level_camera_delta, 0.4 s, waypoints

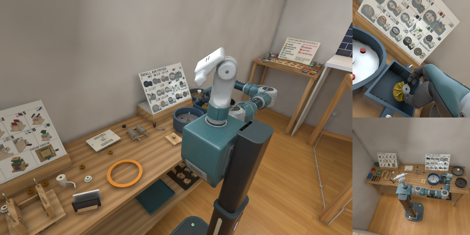R 267 677 1257, 0 100 1, -73 -1 68, 31, tips 15 23 124, 23 70 125, 6 70 125, -10 40 66, -21 39 60. Base. Camera 815, 3 55 83, 100 -5 0

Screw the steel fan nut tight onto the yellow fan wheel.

R501503499499445500500t500500500i500500500m500500500l500500499 B500500500
